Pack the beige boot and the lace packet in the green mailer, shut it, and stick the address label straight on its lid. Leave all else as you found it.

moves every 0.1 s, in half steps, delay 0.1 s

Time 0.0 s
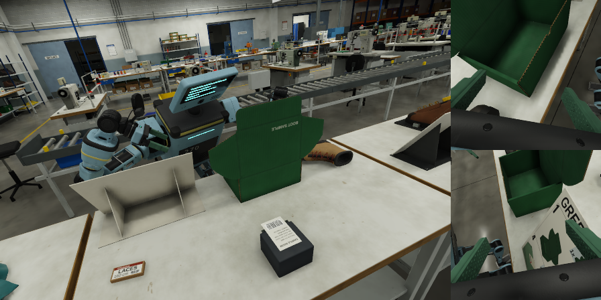C527 R431587446576561521524503403110e344615437 L551610514463564432441540570110e569628608

hold
L501500498499506497500
L503500497495516496500
L508500496492530491500
L511502493490548486500e514504460
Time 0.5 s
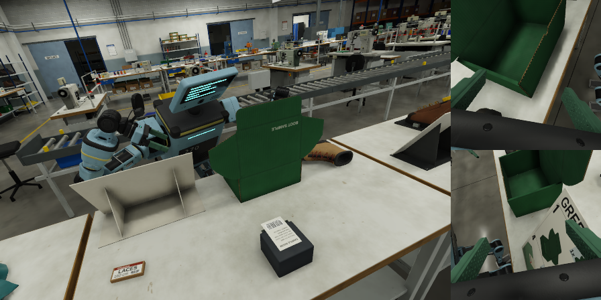C527 R431587446576561521524503403110e344615437 L551610513457563435451544575110e570628606

L513502492487560483500e517510438
L516502491483564482500e516514423
L516502491484566480500e514500427
L515504493484566480500e516476442
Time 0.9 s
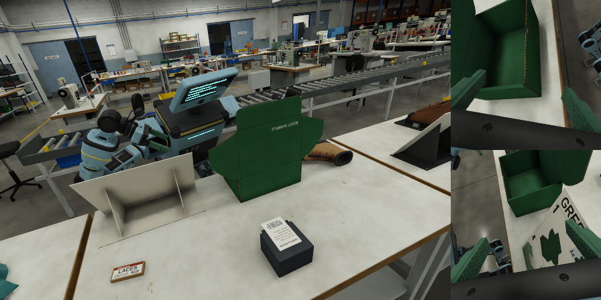C527 R431587446576561521524503403110e344615437 L555611512439564454498557582110e573629590

L515506493484566480500e515466450
L515510493486564480500e512464451
L515510493486560480500e509466455
L513510494487554481500e507462467
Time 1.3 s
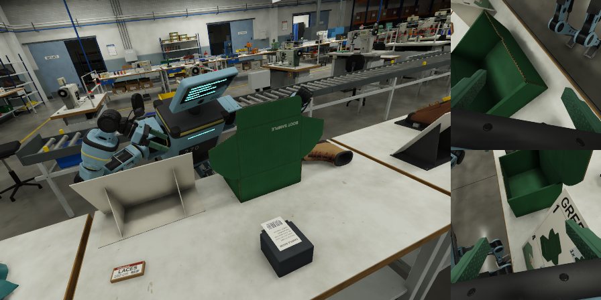C527 R431587446576561521524503403110e344615437 L558612510432570478544562564110e576621579

L511510493487550481500e507448479
L513510492489546483500e506436487
L513510492489546483500e504428495
L513510492489546483500e501430492
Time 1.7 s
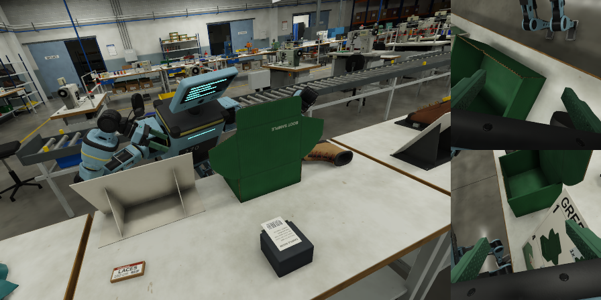C527 R431587446576561521524503403110e344615437 L561614508438578496572559537110e578608576

Re500500500 L515508493490546486500e497432484
Re500502500 L518510491490548486500e493432478
L520510490491552484500e489434475
L525508489489560482500e485432470
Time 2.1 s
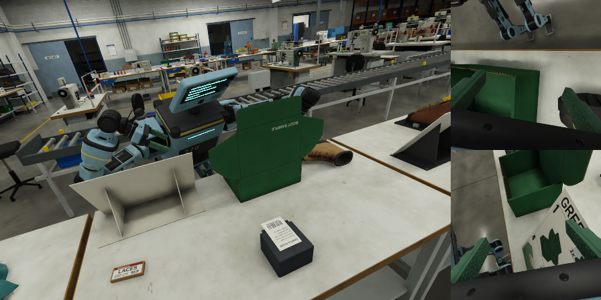C527 R431587446576561521524503403110e344615437 L565616506448585512586552503110e576593571

L530506487489566482500e481432464
L532504486489568482500e481446464
L530504485489568482500e483460469
L530506485489568483500e486472478
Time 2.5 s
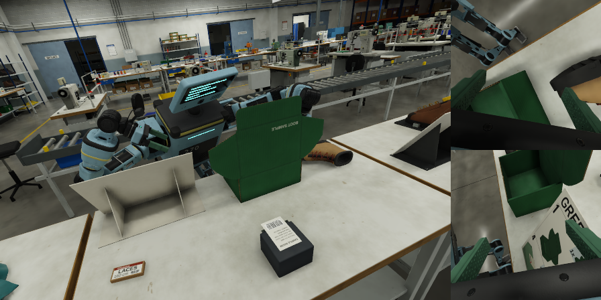C527 R431587446576561521524503403110e344615437 L572617503471592525581538455110e572581563

L529506482487568483500e491482484
L529504482487568481500e495490490
L528504480489568482500e496492494
L527504477489568482500
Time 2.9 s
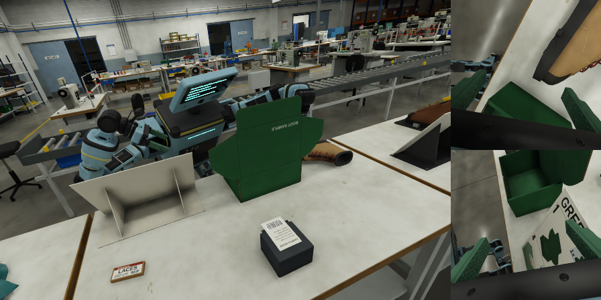C527 R431587446576561521524503403110e344615437 L578618500498597525551523417110e571578561

L526504479489566482500
L524504479489564483500
L521504482490554486500
L513502486493538489500
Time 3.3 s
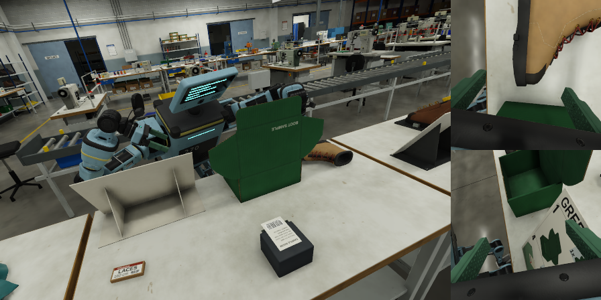C527 R431587446576561521524503403110e344615437 L584619495520597513509512401110e572579563

L507502492496522494500
hold
L502500501498502499500
hold
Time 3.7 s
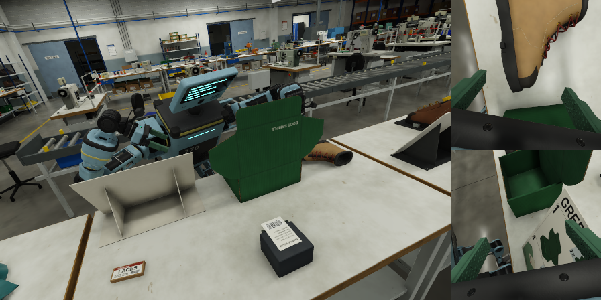C527 R431587446576561521524503403110e344615437 L585619494524597509499510400110e572580565

hold
L504512501e499496502
L511530504500502500500
L518550508500504500500
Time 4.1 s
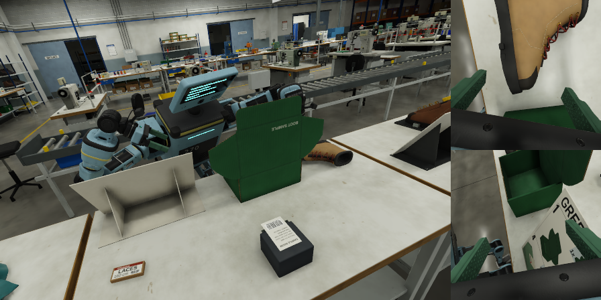C527 R431587446576561521524503403110e344615437 L586622494524597509498509400110e572580566

L525568513500504500500
L524570510
L519564506500502500500
L515556505
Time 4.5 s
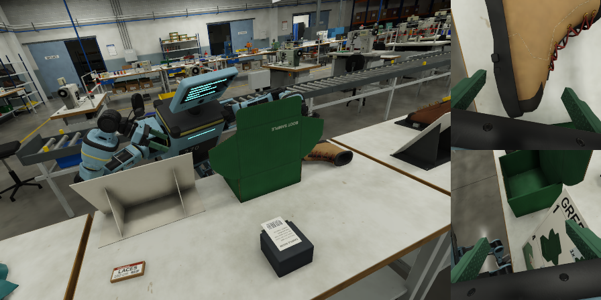C527 R431587446576561521524503403110e344615437 L591637497525597508496509401110e575587569

L513552506e504516506
L513550505e503512503
L511544504
L508534503
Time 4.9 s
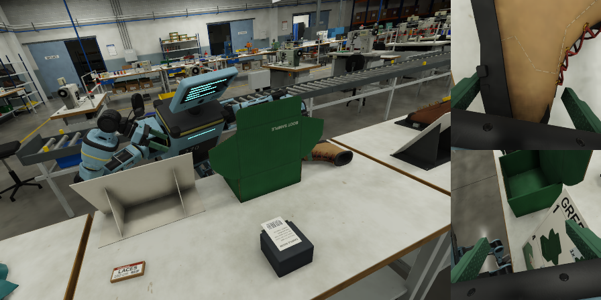C527 R431587446576561521524503403110e344615437 L594648498525597508496510401110e576591570

L504520501
L502508501
hold
L500500500
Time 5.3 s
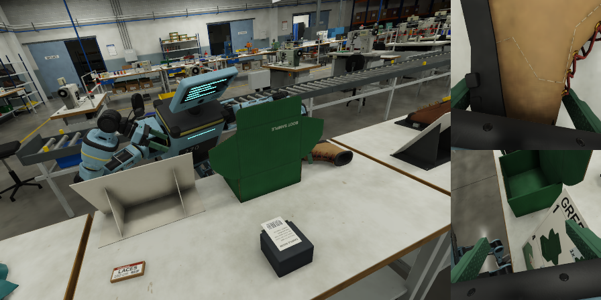C527 R431587446576561521524503403110e344615437 L594650498525597508496510401110e576592570

L500500500500500500460
L500500500500500500460
L500500500500500500460
L500500500500500500460
L500500500500500500490
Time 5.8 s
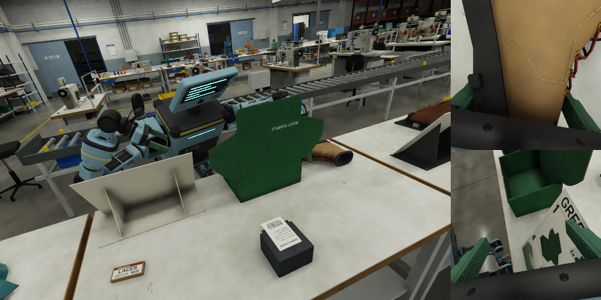C527 R431587446576561521524503403110e344615438 L594650498525597508496510401094e576592570

L500500500500500500490
L500500500500500500490
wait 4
R500496500 L501496498
R500488500e503492499 L501488498e501510503
R499478502e499478502 L501474498e503510503
R499466502e499466504 L502460501e501498503
R497456501498500499500e501458503 L500446500499500496500e499484502
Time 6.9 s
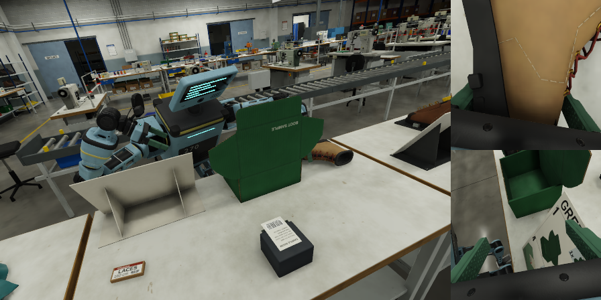C527 R431583446576561521524503403110e344610437 L594647498524597508496509401094e576593570

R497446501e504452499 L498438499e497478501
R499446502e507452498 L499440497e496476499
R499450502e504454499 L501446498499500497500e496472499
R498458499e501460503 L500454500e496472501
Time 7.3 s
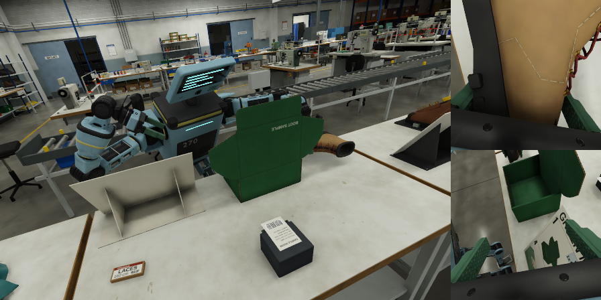C527 R430571446576561521525502403110e345600437 L594634498525597508496509400094e576587570

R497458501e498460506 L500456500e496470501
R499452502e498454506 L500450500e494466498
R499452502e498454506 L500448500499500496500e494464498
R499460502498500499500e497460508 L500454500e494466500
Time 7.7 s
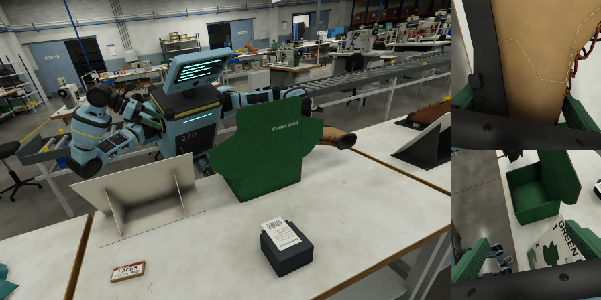C527 R430561447576561521525502403110e345590438 L594624498525597507496508400089e574580570

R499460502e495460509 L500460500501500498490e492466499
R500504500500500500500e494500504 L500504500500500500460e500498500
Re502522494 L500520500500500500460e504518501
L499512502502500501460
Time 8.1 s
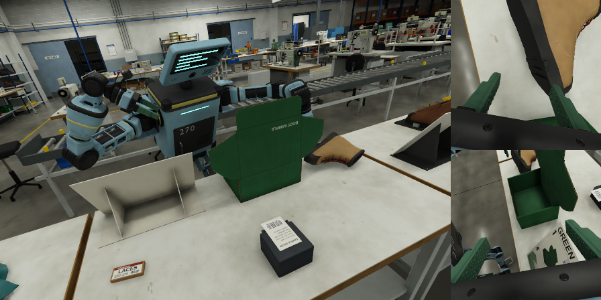C527 R430559447576561521524502403110e345588439 L594622498526596508496509400057e574579569

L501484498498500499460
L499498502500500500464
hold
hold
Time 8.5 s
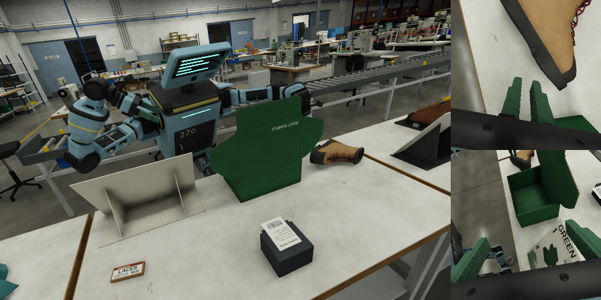C527 R430558447577561520525501403110e345588439 L594620498526596507496508400000e574579570

L504504495499496502540
L507506492497492501540
L513510486497486503540
L520512477494482506540
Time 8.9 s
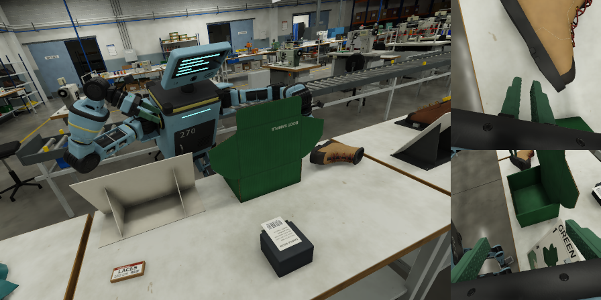C527 R430558447577561520525501403110e345588439 L596621497525597507501507400029e574579567

L524516474494478506540
L525516475494476506540
L526518473494476506540
L524518472494476506530
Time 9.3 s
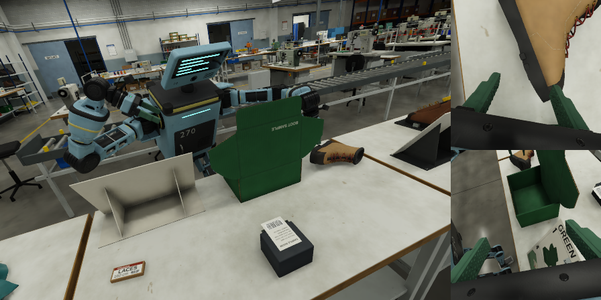C527 R430558447577561520524501403110e345588439 L601625491519598506518503402087e572581560

L524524472494480504500
L521532475495484502500
L515548480497490501500
L511560485
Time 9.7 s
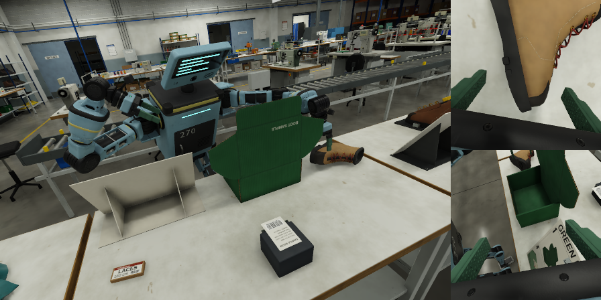C527 R430558447577561520524501403110e345588439 L606631485514599505532500405110e570584553

L511562493
L509556499
L508552503e498516499
L506546502
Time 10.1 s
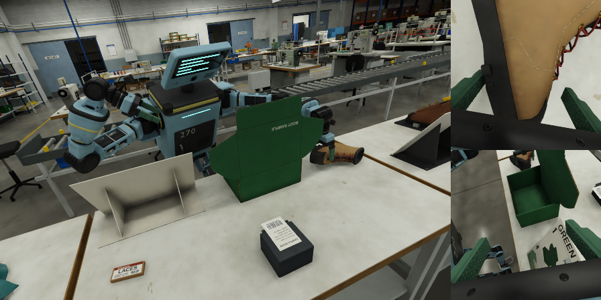C527 R430558447577561520524501403110e345588439 L608645484514599505532501405110e569590551

L506532502
L502522501499500502500
L500510500
L500502500
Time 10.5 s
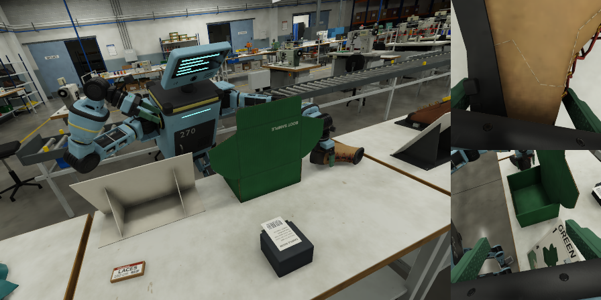C527 R430558447577561520525501403110e345588439 L609651485514599505532501405110e569592551

hold
L500500500500500500460
L500500500500500500460
L500500500500500500460
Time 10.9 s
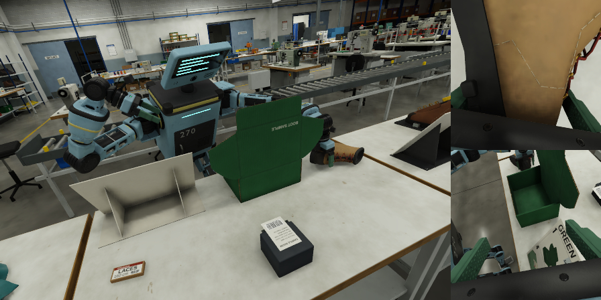C527 R430558447577561520525501403110e345588439 L609651485514599505532501405095e569592551

L501500498500500500490
L500498500500500500490
L500494500500500500490
L499486502
L499470504503500499500
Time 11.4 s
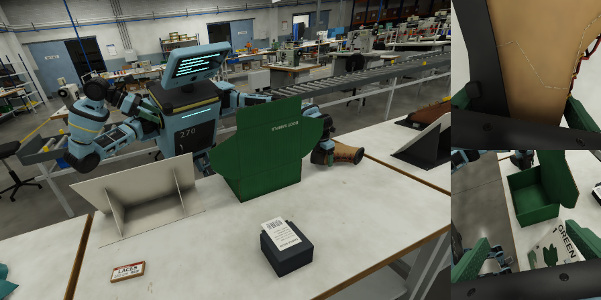C527 R430558447577561520524501403110e345588439 L609651485513599505532501405095e569592551

L497458508
L495452515505500498500
L492448523508500494500
L488444530511500491500
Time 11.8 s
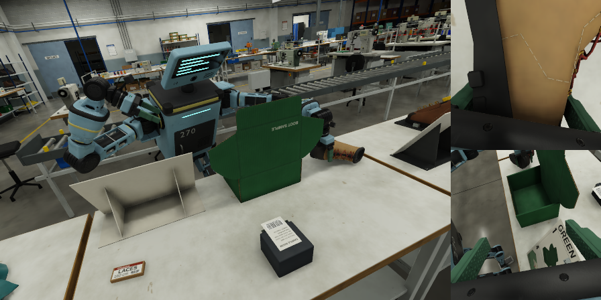C527 R430558447577561520525501403110e345588439 L608642487514599508533503406095e570587554

L486450535513500492500
L488462530511500493500
L493476521508502494500
L497488509
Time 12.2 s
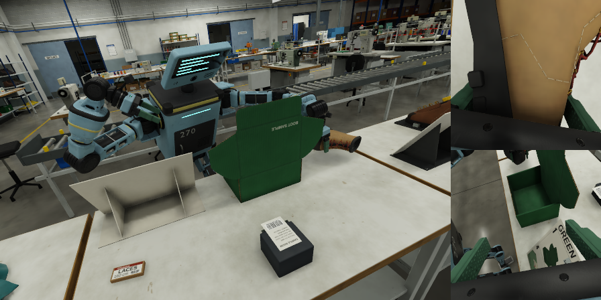C527 R430558447577561520525501403110e345588439 L605633494518597515533508406095e572584559

L499494504
hold
hold
R500498500 L500494500501498496500
R499486502e502488501 L501482498e497496497
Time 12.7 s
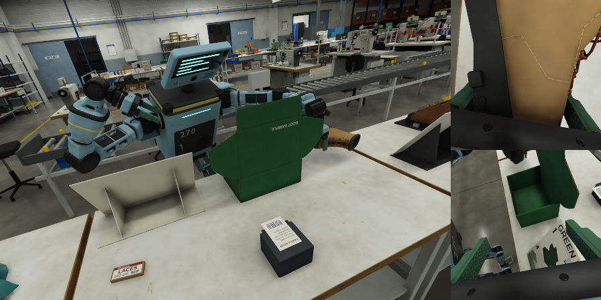C527 R430558447577561520525501403110e345588439 L605632495519597516532509406095e572584559

R497468503498500499500e501472504 L499462497499500496500e491492495
R496452505e497456509 L501444498e485482495
R496444505498500499500e499448510 L500436500499500496500e482474492
R497446503e501450509 L500440500e480470491
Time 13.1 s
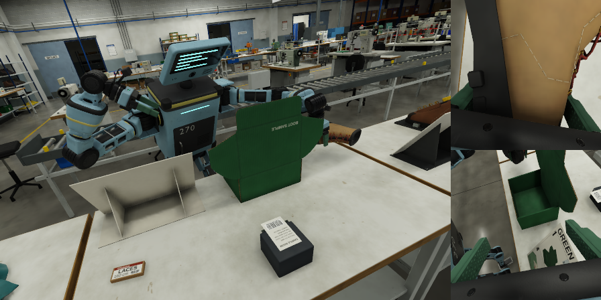C527 R430549448577561520525500403110e346579440 L605623494520597515533508406095e569580558

R497454501e498454512 L501448498e480466491
R498464499500500500500e495462513 L500460500501500498500e478470490
R501466498e497464516 L498466499e474472489
R503476497502500501500e494466519 L497478501503500499500e467472485
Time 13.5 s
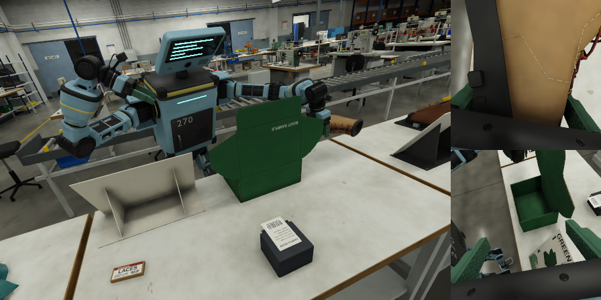C527 R429539448577561519525500403110e345569442 L605612494520597515533507406095e564573556

R504496493504500501500e491480520 L499502502504500499500e466486482
R503508491 L500514500504500499500e481504487
R502508494 Le498510495
hold
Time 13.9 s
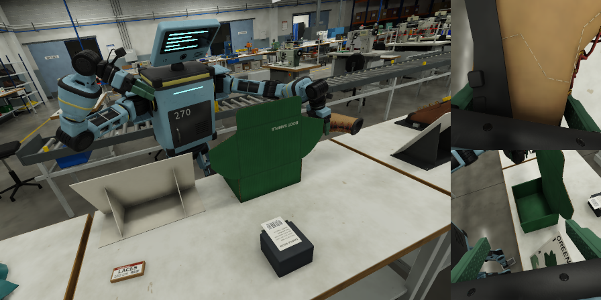C527 R430539446577561521525502403110e344567445 L605614494519597517533510406095e560573553

hold
L483488501502494494500
L460490499504484489500
L430482495506472481500
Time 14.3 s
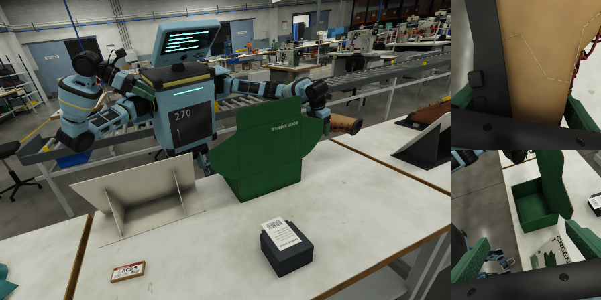C527 R430538447577561520525501403110e344567445 L603612494521596518537510407095e560574554

L405476493509464480500e498486493
L397476492509464480500e500450487
L405476495509466480500e498430482
L403482494510470484500e491430471
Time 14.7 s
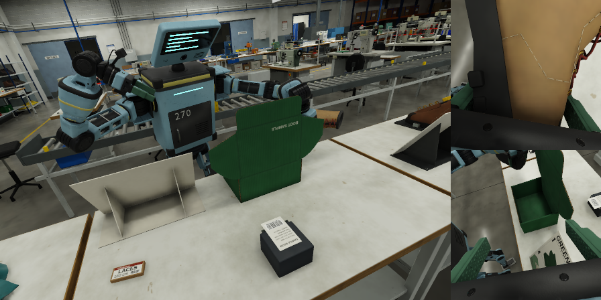C527 R430538447577561520525501403110e344567445 L583608492528591530561507421095e560566551

L392484489508478488500e481438462
L384484482507492492500e474442459
L380486474505510498500e468440457
L382496468502526507500e464438458
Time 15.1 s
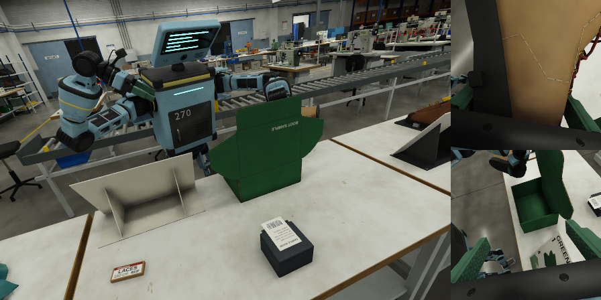C527 R430538447577561520525501403110e344567445 L559606489531587537570505429095e555554542

L383500460499540515500e459434461
L384500456498548518500e456444462
L382504456497552520500e460472463
L386506457495552520500e464496462
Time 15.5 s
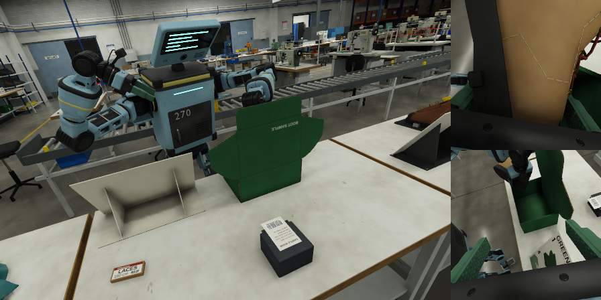C527 R430538447577561521525501403110e344567445 L533607479531592525544509411095e546544534

L393514459496548518500e467510466
L414526468497540514500e470518469
L444544479497526508500e479526476
L470562488499514504500e489538483
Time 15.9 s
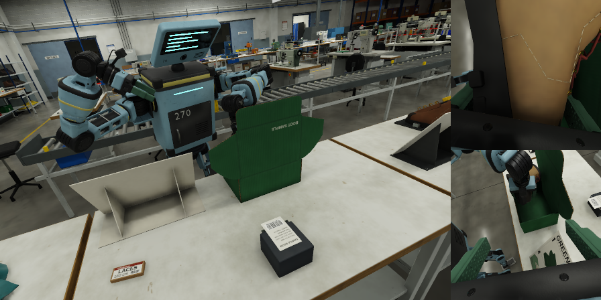C527 R430538447577561520525501403110e344567445 L513612471525596512510510401095e540548527

L489576496e495552490
L498580499e496552494
L500582500e494546494
L500580500e492544493
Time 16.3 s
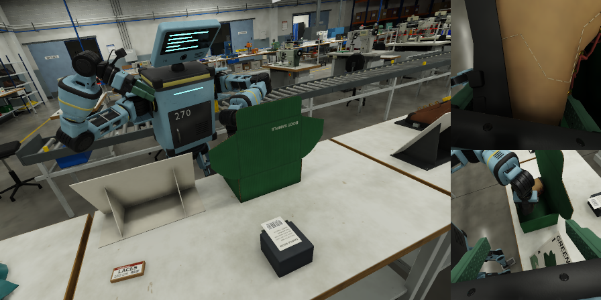C527 R430538447577561520525501403110e344567445 L510630470524597511506509401095e539560525

L498572499e491540495
L500556500e491530497
L500544500e491522497
L500530500e492516497
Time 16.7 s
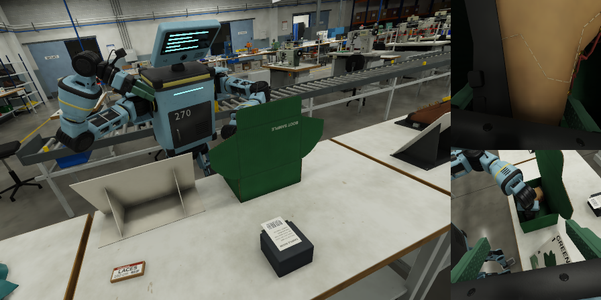C527 R430538447577561520525501403110e344567445 L510645470524597511506510401095e537568524

L500518500e496510499
L500510500500500500510e498502499
L500506500
hold
